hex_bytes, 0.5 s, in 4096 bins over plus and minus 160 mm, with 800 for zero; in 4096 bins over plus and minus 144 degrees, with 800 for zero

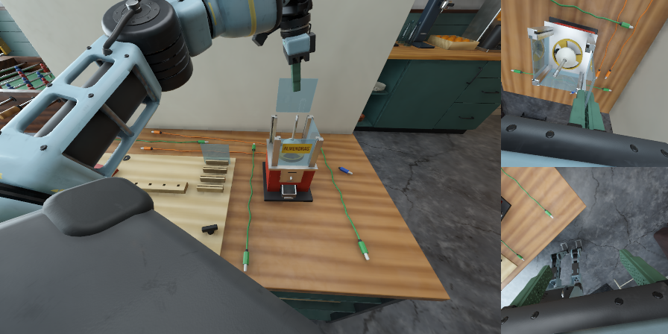R 393 115 18, -1 100 0, 85 1 -53, 110. L 126 200 515, 20 98 0, 2 0 100, 2. Base. Head 32 45. Camera 521, 0 71 70, 100 0 0

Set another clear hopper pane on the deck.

8008008008008008000008288068AA8007F9800FF8800800800800800
